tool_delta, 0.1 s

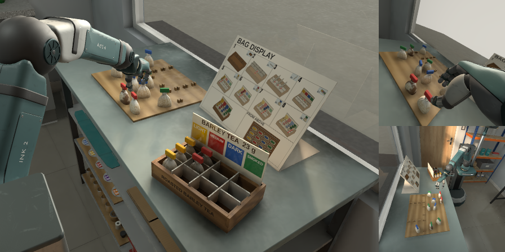R -159 510 972, -18 94 30, 54 -17 82, 38, tips 15 20 124, 21 73 125, 4 74 125. Base. Camera 642, 3 57 82, 100 -5 0

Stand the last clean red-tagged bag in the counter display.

R503503502500501500501t500500500i500500500m500500500
